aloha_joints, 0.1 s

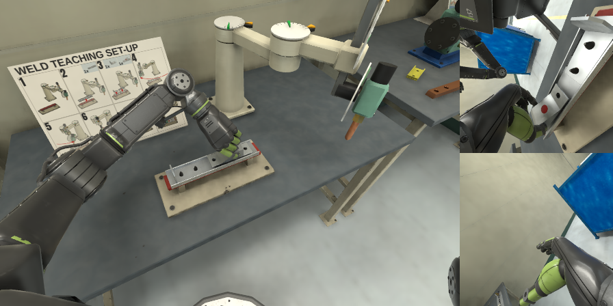R joints 38 30 -3 140 127 111 -84, 379 -462 447, 81 -58 -8, -57 -81 11, 96, tips 15 -12 123, 21 106 124, 4 106 125, -13 107 122, -28 104 102. L joints 54 27 -46 75 98 -89 -125, 517 77 102, 36 -47 -80, 84 54 5, 23, tips 16 -21 124, 16 -71 125, 6 -46 62, -10 -43 56, -22 -42 51. Torso joints 359. Base. Head 10 50. Camera 99 13 584, 63 11 -77, 17 -98 0
[0.950, 0.468, -0.801, 1.304, 1.706, -1.554, -2.176, 0.24, 0.016, -0.021, 0.124, 0.016, -0.071, 0.125, 0.006, -0.046, 0.062, -0.010, -0.043, 0.056, -0.022, -0.042, 0.051, 0.665, 0.523, -0.045, 2.438, 2.225, 1.934, -1.460, 1.00, 0.015, -0.012, 0.123, 0.021, 0.106, 0.124, 0.004, 0.106, 0.125, -0.013, 0.107, 0.122, -0.028, 0.104, 0.102, 0.359, 0.000, 0.000, 0.000, 0.174, 0.872]

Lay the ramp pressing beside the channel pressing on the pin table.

[0.916, 0.488, -0.767, 1.336, 1.729, -1.517, -2.165, 0.08, 0.017, -0.051, 0.115, 0.019, -0.045, 0.116, 0.006, -0.046, 0.062, -0.010, -0.043, 0.055, -0.021, -0.042, 0.051, 0.665, 0.523, -0.044, 2.437, 2.225, 1.933, -1.459, 1.00, 0.015, -0.012, 0.123, 0.021, 0.106, 0.124, 0.004, 0.106, 0.125, -0.013, 0.107, 0.122, -0.028, 0.104, 0.102, 0.359, 0.000, 0.000, 0.000, 0.172, 0.871]
